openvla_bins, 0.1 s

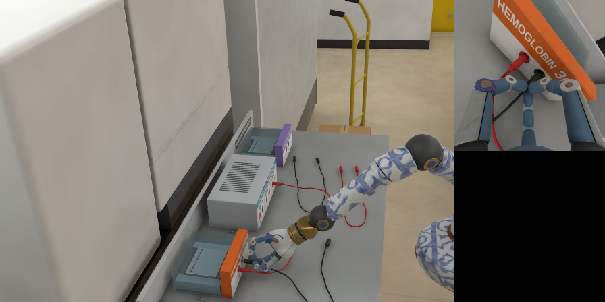R 77 329 1653, -76 56 33, -5 -56 82, 5, tips 0 -12 133, 7 4 130, -11 4 133. Base. Camera 1109, -7 -88 -47

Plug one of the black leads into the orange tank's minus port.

127 128 128 128 128 128 0 128 128 128 128 128 128 128 128 128 128 128 128
